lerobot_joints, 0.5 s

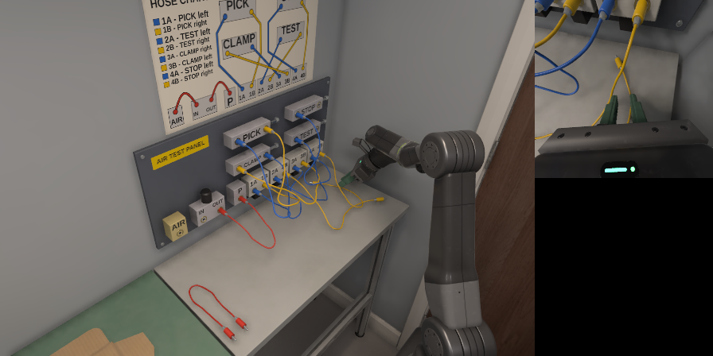R joints 36 37 68 38 57 -71, 603 -314 43, 59 21 -78, 34 -94 0, 21. Torso joints 219. Base. Camera 33 640 804, 58 -58 -57, -70 -71 0
{"j1.pos": 35.8, "j2.pos": 36.6, "j3.pos": 67.7, "j4.pos": 37.6, "j5.pos": 57.4, "j6.pos": -71.3, "grip.pos": 19, "t1.pos": 218.9, "forward.pos": 0.0, "left.pos": 0.0, "turn_left.pos": 0.0}

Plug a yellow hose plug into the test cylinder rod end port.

{"j1.pos": 34.4, "j2.pos": 40.4, "j3.pos": 65.6, "j4.pos": 37.0, "j5.pos": 54.9, "j6.pos": -69.3, "grip.pos": 19, "t1.pos": 218.9, "forward.pos": -0.1, "left.pos": 0.0, "turn_left.pos": 0.0}
